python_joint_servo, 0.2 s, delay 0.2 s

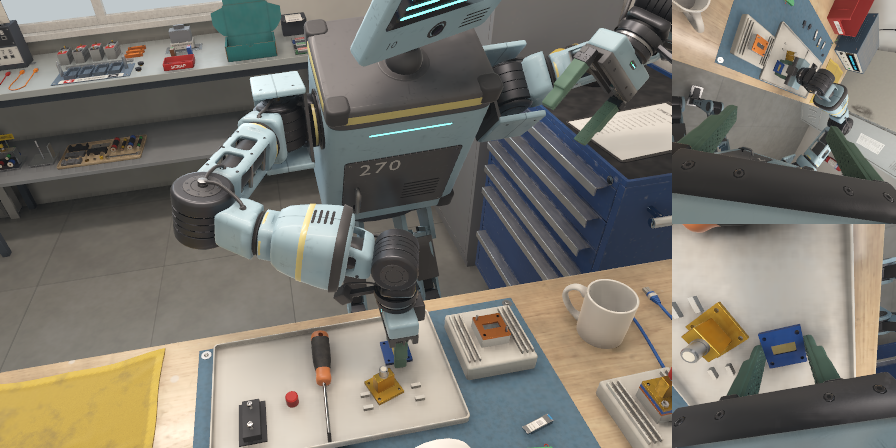R joints 122 32 -103 103 -87 79 -17, 491 -129 18, 0 1 -100, -100 5 1, 48. L joints 164 62 -100 113 -40 68 -112, 403 173 363, 16 -69 -71, 17 -69 70, 110. Torso joints 411. Base. Camera 1041 -293 740, -78 11 -61, 20 98 -7
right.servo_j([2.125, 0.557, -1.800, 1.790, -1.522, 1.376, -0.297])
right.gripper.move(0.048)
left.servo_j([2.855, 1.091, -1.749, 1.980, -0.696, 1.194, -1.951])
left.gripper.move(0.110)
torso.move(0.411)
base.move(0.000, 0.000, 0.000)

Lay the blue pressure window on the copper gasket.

right.servo_j([2.183, 0.562, -1.752, 1.793, -1.459, 1.442, -0.312])
right.gripper.move(0.042)
